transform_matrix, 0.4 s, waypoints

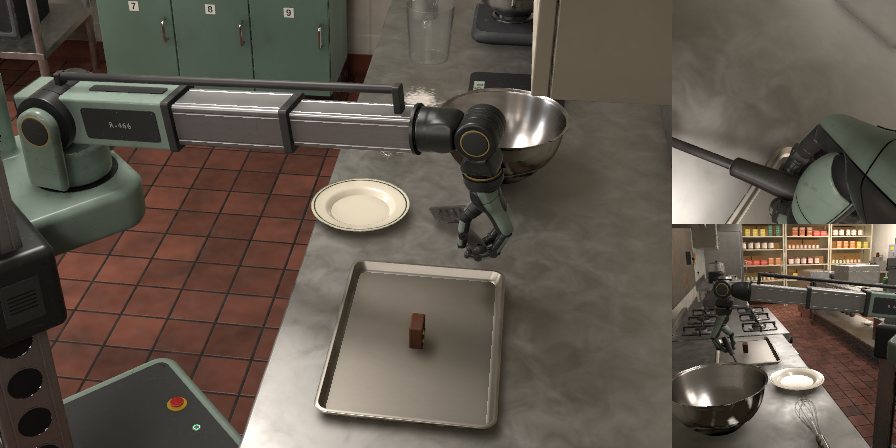R 491 -629 81, -37 37 -85, 65 -56 -52, 3, tips 15 39 122, 21 57 124, 4 57 123, -11 49 117. Camera -497 -1685 1073, 47 69 -55, 82 -58 -2
matrix: 0.671 0.645 -0.365 0.491 0.741 -0.561 0.369 -0.629 0.033 -0.519 -0.854 0.081; gripper: 0.003; thumb: 0.015 0.039 0.122; index: 0.021 0.057 0.124; middle: 0.004 0.057 0.123; ring: -0.011 0.049 0.117

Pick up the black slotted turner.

matrix: 0.669 0.485 -0.563 0.479 0.741 -0.489 0.460 -0.634 -0.052 -0.725 -0.686 0.052; gripper: 0.001; thumb: 0.015 0.040 0.121; index: 0.021 0.056 0.124; middle: 0.004 0.056 0.123; ring: -0.012 0.050 0.117
